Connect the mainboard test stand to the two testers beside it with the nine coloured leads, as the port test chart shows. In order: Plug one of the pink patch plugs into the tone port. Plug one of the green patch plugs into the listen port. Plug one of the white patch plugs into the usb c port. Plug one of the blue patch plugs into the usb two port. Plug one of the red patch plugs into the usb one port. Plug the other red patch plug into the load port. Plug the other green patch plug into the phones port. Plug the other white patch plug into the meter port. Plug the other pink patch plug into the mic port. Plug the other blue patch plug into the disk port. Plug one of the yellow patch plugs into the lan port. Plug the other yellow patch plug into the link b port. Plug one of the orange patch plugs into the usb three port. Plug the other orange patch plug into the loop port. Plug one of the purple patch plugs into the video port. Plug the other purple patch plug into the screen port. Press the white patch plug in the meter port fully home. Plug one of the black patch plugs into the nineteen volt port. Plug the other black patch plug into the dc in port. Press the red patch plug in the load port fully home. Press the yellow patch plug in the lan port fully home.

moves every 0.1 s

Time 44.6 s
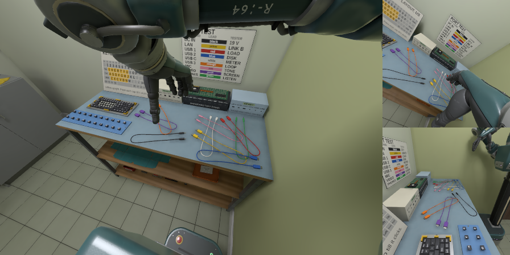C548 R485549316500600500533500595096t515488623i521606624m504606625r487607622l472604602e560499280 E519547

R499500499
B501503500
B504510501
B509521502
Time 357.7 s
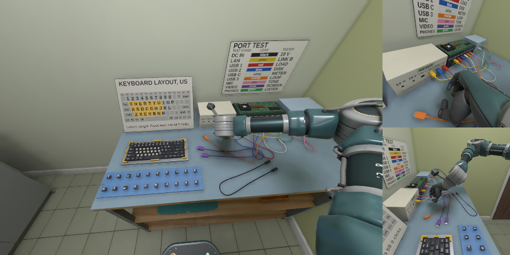C545 R538622364477591535584500555014t517527606i517568608m506543575r490540566l479540560e596547298 E496545

R451502485499488499500
R466507489499492500500
R481510493500495500500
R493508497500498500500
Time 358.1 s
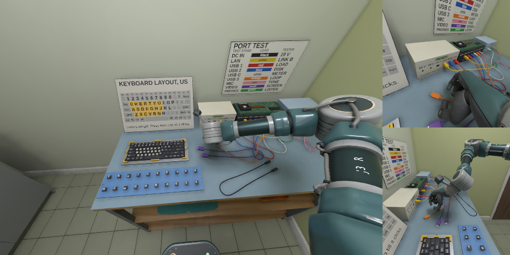C545 R524625359474591531576500565014t517527606i517568608m506543575r490540566l479540560e589549304 E496545

hold
hold
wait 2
R499507503501500499500i500499499
R499515508502500498500
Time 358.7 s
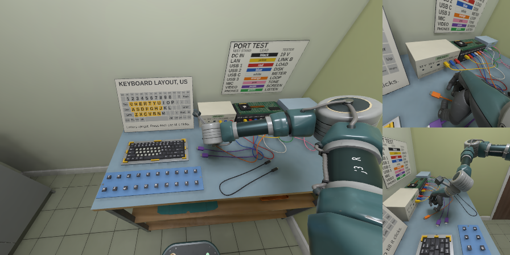C545 R523627360474591531576499565014t517527606i517567608m506543575r490540566l479540560e588550305 E496545

R499523512502500497500i500499500
R499526513503500497500
R499526511
R500524507502500498500
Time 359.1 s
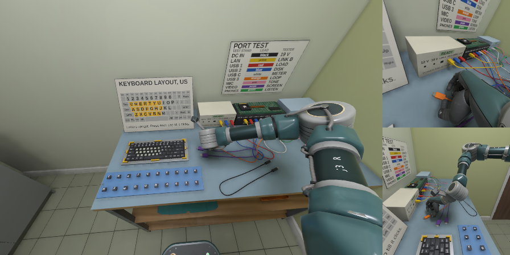C545 R523637365477591534576495565013t517527606i517567608m506543575r490540566l479540560e583556308 E496545

R500519503
R499514500
hold
R499502499
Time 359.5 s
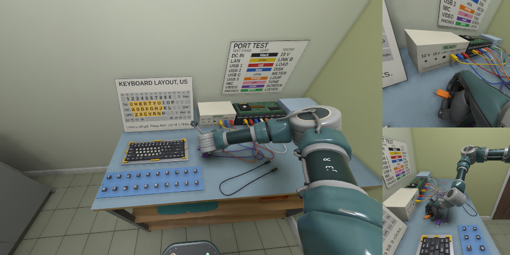C545 R523643366478591535576493565013t517527605i517567608m506543575r490540566l479540560e581560309 E496545

Rt500500501
hold
hold
R500500499t500504501i501495500
R499500499
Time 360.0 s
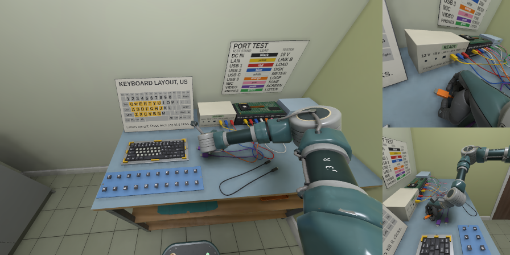C545 R523643366478591535575493565010t518529606i518564608m506543575r490540566l479540560e581560309 E496545

Rt500504501i501495500
Ri500495500
R500500499t500502500i500495500
Ri500499500
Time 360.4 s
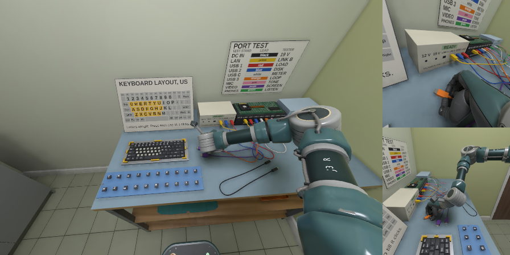C545 R523643366478591535576493565005t518531607i518559609m506543574r490540566l479540560e581560309 E496545

Rt500505497i501494496m500500498r500500499l500500499
R500499499t501512494i503488492m500500497r500500497l500500497
R500492499500500500500t501514493i503486491m500500497e500494500
R500483499t500509495i501490494m500500497r500500497l501500497e505488498
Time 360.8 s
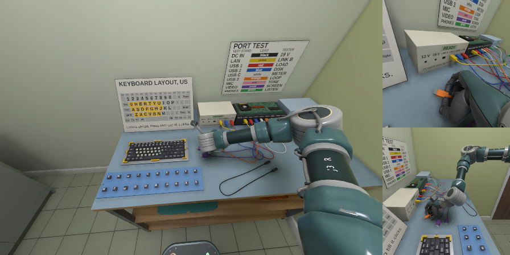C545 R523643366478591535576493565004t518532606i520559608m506543572r490540563l479540557e581559309 E496545

R499471499499500502500t500506497i499493496m500500497r500500497e509482496
R499463499497500504500m500500497l501501498
R499462499497499504500i502491495m500500497r500500497l500500498
R499471499497499503500i501492496m500500497l500500498
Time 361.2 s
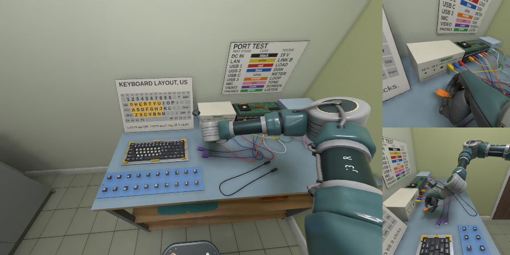C545 R523628366474591531575499566004t518533606i518559608m507544567r490540560l479540554e586552306 E496545

R499484499m500500497r500501497l500500498
Rm500500497l500501498
R499499499
Rm500501498r499501499l500501499
B500499500
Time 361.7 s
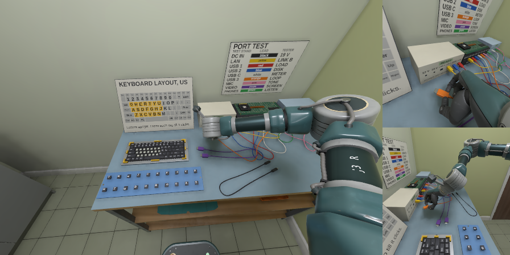C545 R523626366473591530575500566004t518533606i518559608m507544563r490541557l478541552e587549305 E496545

R499499499 B500495500
Rr500501499 B500486500
Rt501508496i502490495 B500476500
B500466500
